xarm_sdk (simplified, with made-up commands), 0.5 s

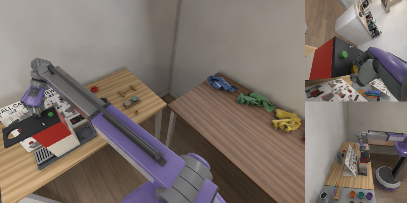R 709 361 304, 13 33 -93, -84 54 8, 25, tips 14 27 122, 23 66 122, 6 67 123, -8 29 65, -17 31 56. Base. Camera 22 130 894, 55 -36 -75, -55 -84 0
arm.set_servo_cartesian([709.1, 361.2, 304.1, 175.1, 20.4, -124.6])
arm.set_gripper_position(229)
arm.move_thumb(13.5, 26.8, 121.9)
arm.move_index(23.2, 66.3, 122.5)
arm.move_middle(5.6, 67.3, 123.4)
arm.move_ring(-8.5, 28.6, 65.1)
arm.move_little(-17.1, 31.3, 56.4)
base.move(0.0, 0.0, 0.0)

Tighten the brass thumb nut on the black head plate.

arm.set_servo_cartesian([709.6, 360.6, 304.2, 175.2, 20.4, -124.6])
arm.set_gripper_position(183)
arm.move_thumb(15.1, 33.5, 121.8)
arm.move_index(23.4, 69.2, 123.3)
arm.move_middle(5.8, 66.1, 123.4)
arm.move_ring(-8.5, 31.6, 78.1)
arm.move_little(-18.1, 32.3, 70.4)
base.move(0.0, -0.1, 0.0)
